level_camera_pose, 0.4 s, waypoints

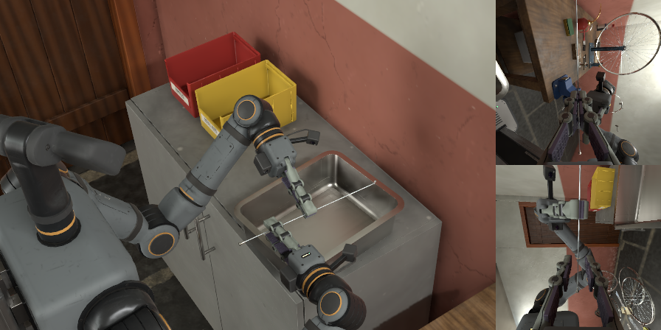R -35 1090 977, -48 9 87, 4 100 -8, 24. L 31 1086 1033, 43 42 -80, 19 -91 -37, 0. Camera 1382, -5 68 73, 100 8 0
R491772494452509587504600492024 L508771508543542420519409463000

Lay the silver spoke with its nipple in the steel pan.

R501769476452509587504600492024 L512777513545552427531415458000
